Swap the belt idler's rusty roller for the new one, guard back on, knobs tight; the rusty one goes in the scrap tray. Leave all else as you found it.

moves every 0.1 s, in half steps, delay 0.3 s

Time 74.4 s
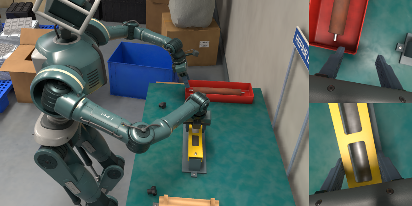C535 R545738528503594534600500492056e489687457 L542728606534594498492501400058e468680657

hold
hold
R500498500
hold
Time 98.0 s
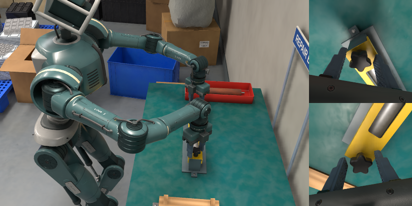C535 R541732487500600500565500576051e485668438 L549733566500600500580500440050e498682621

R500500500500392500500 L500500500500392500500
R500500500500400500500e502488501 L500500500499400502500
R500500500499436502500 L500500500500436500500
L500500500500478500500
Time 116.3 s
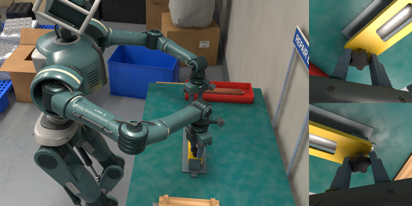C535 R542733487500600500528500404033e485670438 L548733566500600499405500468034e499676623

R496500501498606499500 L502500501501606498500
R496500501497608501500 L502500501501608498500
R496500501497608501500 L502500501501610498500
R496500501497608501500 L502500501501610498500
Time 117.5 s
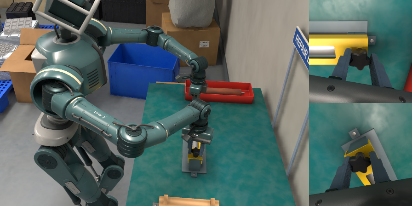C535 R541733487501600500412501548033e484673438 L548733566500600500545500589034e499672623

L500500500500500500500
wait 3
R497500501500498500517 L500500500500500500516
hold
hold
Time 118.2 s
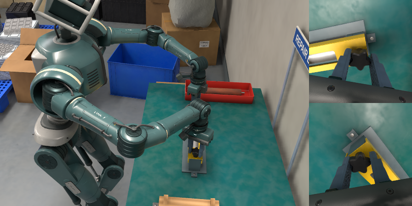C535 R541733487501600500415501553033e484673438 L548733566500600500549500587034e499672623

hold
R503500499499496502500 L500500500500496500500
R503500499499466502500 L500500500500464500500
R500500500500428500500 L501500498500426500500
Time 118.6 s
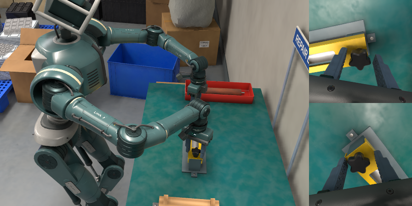C535 R541733487501600500415501552050e484673438 L548733566500600500549500587050e499672623

R499500502502404501500 L501502498498406499500
R500500500502400501500 L500502500498402499500
R500500500500400500500 L499500502500400500500
R500500500500400500500 L500500500500400500500
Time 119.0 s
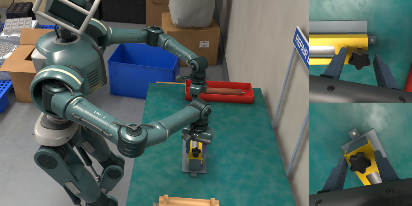C535 R541733487500600499402500519050e484672438 L548733566500600500515500599050e499673623

R502500501500398500500 L501500498500398500500
R503500499500400500500 L500500500500398500500
R500500500500400500500 L500500500500400500500
R500500500500400500500 L500500500498402499500
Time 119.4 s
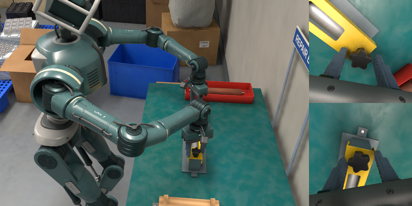C535 R541733487500600500416500446050e484671438 L548734566500600500443500582050e499674623

R500500500500400500500 L501500498498400499500
R502500501499400502500 L500500500500398500500
R500500500499400502500 L498500499500400500500
R500500500502400501500 L498502499500400500500
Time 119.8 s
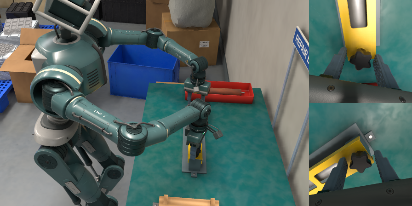C535 R541733487501600499475500403050e484671438 L548734566500600500402501521050e499675623

R501500498502400501500 L500502500500400500500
R501500498500400500500 L501500498498400499500
R500500500500400500500 L500500500498400499500
R500500500500400500500 L500500500500400500500
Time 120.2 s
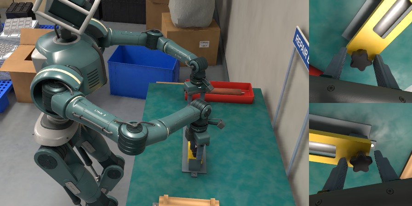C535 R542733487500600500548500412050e485670438 L548734566500600500414500448050e499677622

R502500501499400502500 L500500500500400500500
R502500501499402502500 L500500500500404500500
R500500500500434500500 L500500500500434500500
R500500500502474501500 L501500498500474500500
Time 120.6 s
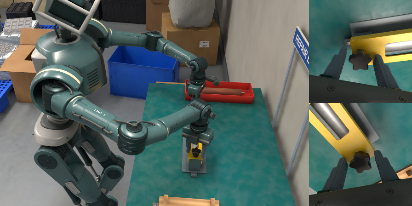C535 R542733487500600500595499469050e485669439 L548734566501600500473500404050e498679622

hold
R500500500500500500460 L500500500500500500460
R500500500500500500460 L499500502500500500460
R500500500500500500460 L498500499500500500460
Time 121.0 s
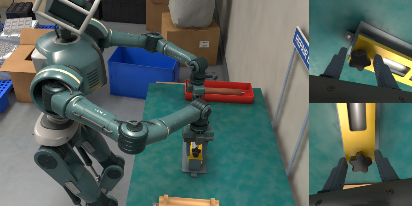C535 R542733487500600500600500509050e485669439 L548734566501600500512500401050e498680621

R500500500500502500460 L498500499500500500465
hold
R497500501500500500500
R497500501500502500500e502492501 L500500500500504500500
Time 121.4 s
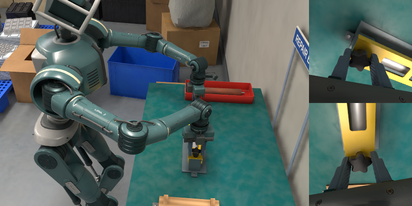C535 R542733487500600500600500509034e485669439 L548734566501600500512500401033e498680622

R498500499500538500500 L498500499500538500500
R498500499500582500500 L498500499500582500500
R498500499498604499500 L498500499500604500500
R498500499498610499500 L497500501502610501500
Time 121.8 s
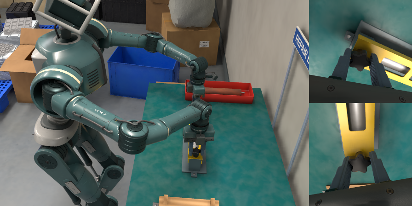C535 R542733487500600500600500504033e485668439 L548734566501600500507500400033e498679622

R498500499498612499500 L497500501502610501500
R498500499498612499500 L499500502502610501500
R498500499498612499500 L499500502502612501500
R498500499498612499500 L499500502501612498500
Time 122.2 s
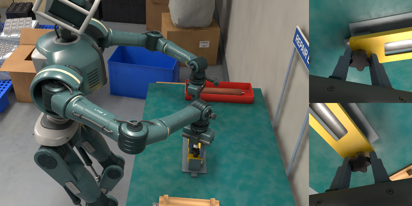C535 R542733487500600500575500433033e485669438 L548734566500600499436500423033e498677622

R498500499498612499500 L501500503501610498500
R496500499498612499500 L501500503503610499500
R496500499498612499500 L501500503501612498500
R498500499497610501500e500496500 L501500503501610498500
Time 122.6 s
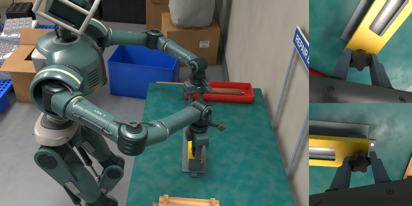C535 R542733487500600501501501400033e484671438 L548734566500600499400500495033e499676623

R498500499497594501500 L503500503501594498500
R498500499497574501500 L503500503501574498500
R496500499497556501500 L504500501501556498500
R496500499497546501500 L504500501501546498500
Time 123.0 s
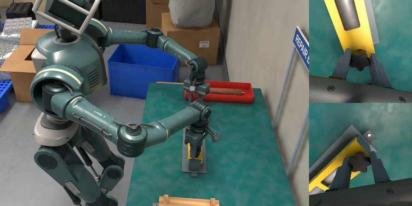C535 R542733487500600501428501431033e484671438 L548734566500600500428500569033e499674623

R496500499497536501500 L502500501501534498500
R498500499497528501500 L502500501501528498500
R498500499499520502500 L502500501501520498500
hold
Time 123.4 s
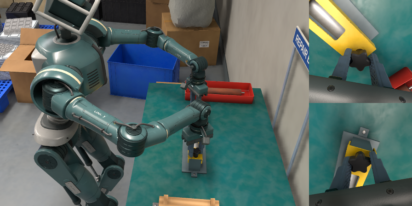C535 R541733487501600500407501463033e484671438 L548734566500600500459500591033e499673623

hold
R500500500500500500500
hold
hold
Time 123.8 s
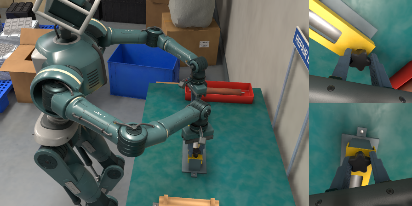C535 R541733487500600500404500472033e484672438 L548734566500600500468500595033e499673623

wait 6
R500500500500500500522 L502500501500502500522
hold
hold
hold
hold
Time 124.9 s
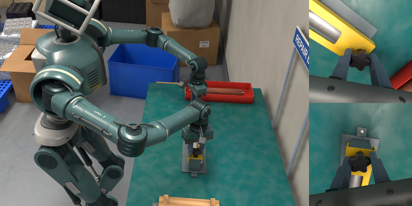C535 R541733487500600500404500472040e484672438 L548734566500600500468500595041e499673623

hold
R500486500500502500500 L500486500
R498456499500504500500 L500456500
R490428499499502497524 L491428501499500496525
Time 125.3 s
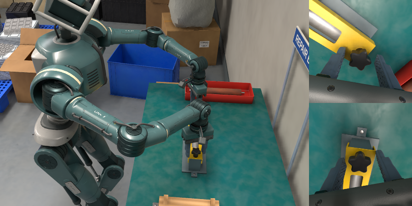C535 R541733487500600500404500472055e484672438 L548734566500600500469500595055e499673623

R473410497501500492500 L475412506497500490500
R455410497502500484500 L456412512495500483500
R436420496501500473500 L437420516494500475500
R425432497502500469500 L426432516494500470500
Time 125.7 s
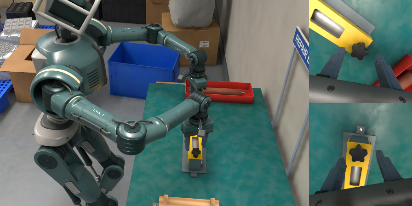C535 R539720487503600500404503473064e482666434 L546720567504600499469502595065e498668627

R425438497502500471500 L424438516494500470500
R436446496500500475500 L436446513494500475500
R452460498502500482500 L454460511496500482500
R469476498501500490500 L470476506497500490500
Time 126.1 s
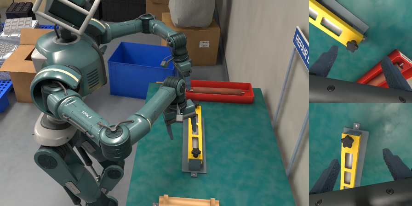C535 R524704486525597501407524473079e471660421 L531705570525597494471513595080e489662642

hold
R497500501500500500500
L500502500
L500502500500500500500
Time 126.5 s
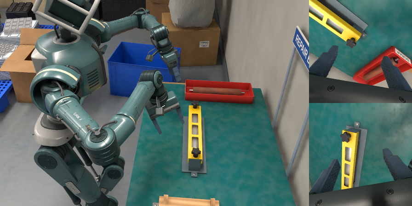C535 R516697485535594502410534474079e466658417 L524698572534594492472518594080e485660647

R500500500 L500500500
hold
hold
hold
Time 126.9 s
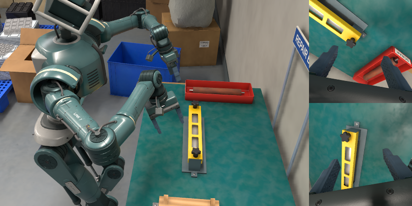C535 R516698485534594502409533474079e466658417 L524699572534594492472518594080e485660647

hold
hold
hold
hold
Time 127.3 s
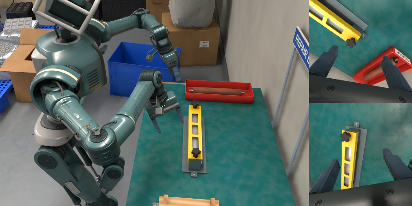C535 R516698485534594502409533474079e466658417 L524698572534594492472518594080e485660647

hold
hold
hold
hold
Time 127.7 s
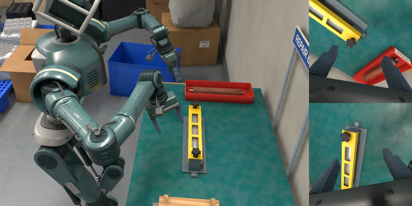C535 R516698485534594502409533474079e466658417 L524698572534594492472518594080e485660647

done
